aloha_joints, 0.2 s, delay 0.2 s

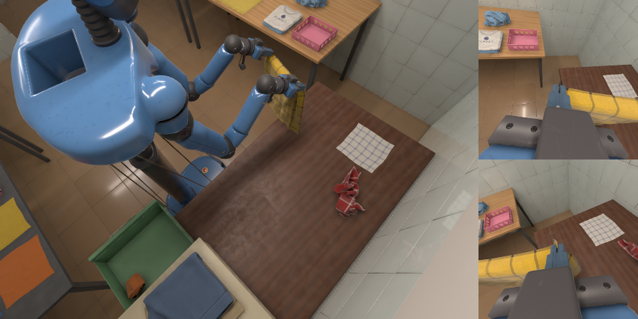R joints -12 16 122 -9 -83 7, 630 -138 372, 82 1 -58, 1 -100 0, 2. L joints -15 16 122 -11 -84 10, 624 119 371, 82 -1 -58, -1 -100 1, 2. Torso joints 747. Base. Camera 99 -695 1232, 13 41 -90, 88 -47 -8
[-0.254, 0.273, 2.129, -0.194, -1.465, 0.177, 0.02, -0.201, 0.273, 2.129, -0.155, -1.455, 0.126, 0.02, 0.747, 0.000, 0.000, 0.000]

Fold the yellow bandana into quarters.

[-0.310, 0.316, 2.067, -0.180, -1.450, 0.269, 0.06, -0.059, 0.341, 2.040, 0.024, -1.449, -0.029, 0.03, 0.747, 0.000, 0.000, 0.000]
